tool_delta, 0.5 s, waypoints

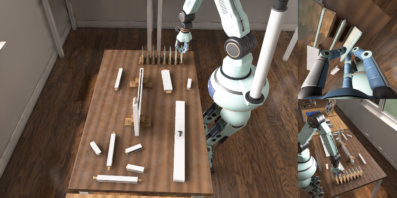R 222 993 1386, 0 100 0, 100 0 -3, 0, tips 0 -10 147, 5 5 145, -5 5 146. Base. Camera 1097, 0 72 69, 100 0 0

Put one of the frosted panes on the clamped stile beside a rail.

R459493393493486476524t500524485i475484478m524483478 B500500500
